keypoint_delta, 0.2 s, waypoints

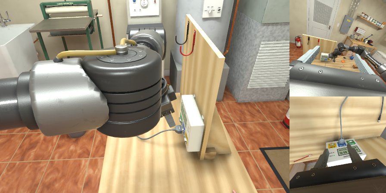R 62 449 508, 31 93 18, -20 -12 97, 58. L -315 9 625, 95 17 -26, -24 -13 -96, 110. Camera 619, -2 59 81, 100 4 0

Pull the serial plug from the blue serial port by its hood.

R501547540507491473525506468 L500499500500500501500500501
